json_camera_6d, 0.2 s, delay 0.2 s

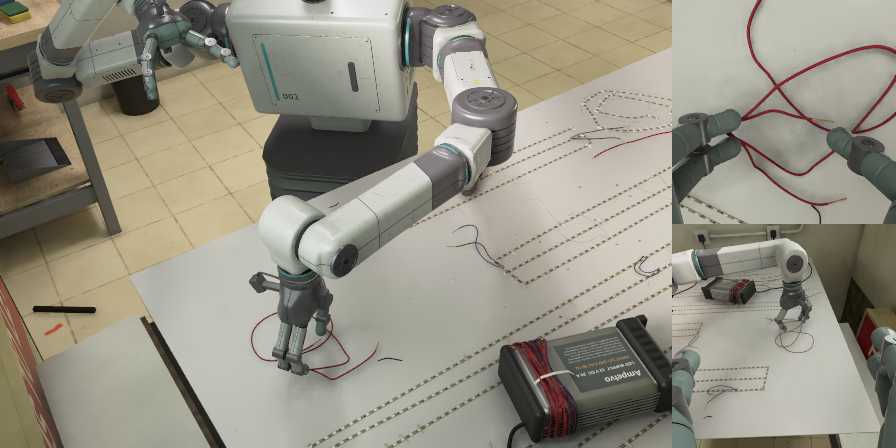R -243 -252 1206, 51 76 -40, -85 38 -36, 126, tips 0 -75 146, 12 74 147, -12 74 147. L -41 192 1110, 7 79 61, 43 -57 70, 62, tips 0 40 139, 12 -39 139, -12 -40 140. Camera 875, -7 -77 -63
{"right": {"position": [-0.243, -0.252, 1.206], "rotation": [0.125, -0.527, -0.841, -0.853, 0.375, -0.362], "gripper": 0.126, "thumb": [0.000, -0.075, 0.146], "index": [0.012, 0.074, 0.147], "middle": [-0.012, 0.074, 0.147]}, "left": {"position": [-0.041, 0.192, 1.110], "rotation": [-0.901, -0.215, 0.377, 0.429, -0.574, 0.698], "gripper": 0.062, "thumb": [0.000, 0.040, 0.139], "index": [0.012, -0.039, 0.139], "middle": [-0.012, -0.040, 0.140]}}

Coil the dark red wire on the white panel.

{"right": {"position": [-0.243, -0.252, 1.206], "rotation": [0.126, -0.526, -0.841, -0.854, 0.375, -0.362], "gripper": 0.126, "thumb": [0.000, -0.075, 0.146], "index": [0.012, 0.074, 0.147], "middle": [-0.012, 0.074, 0.147]}, "left": {"position": [-0.034, 0.191, 1.110], "rotation": [-0.951, -0.140, 0.277, 0.303, -0.614, 0.729], "gripper": 0.062, "thumb": [0.000, 0.040, 0.140], "index": [0.012, -0.040, 0.140], "middle": [-0.012, -0.040, 0.141]}}
